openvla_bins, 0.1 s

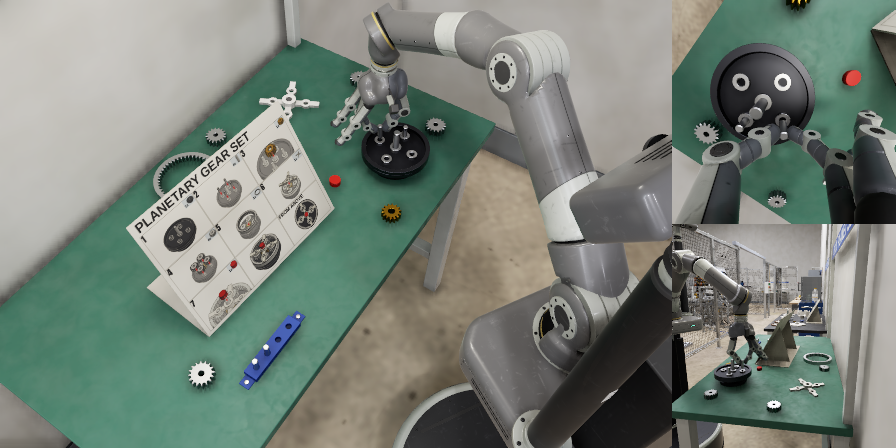R 106 -239 1510, 1 58 82, -98 15 -9, 7, tips 0 -17 176, 30 103 173, 0 14 178, -30 103 173. Base. Camera 1199, -1 -58 -82

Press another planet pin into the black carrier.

128 129 130 128 128 128 0 128 128 128 128 128 128 128 128 128 128 128 128 128 128 128
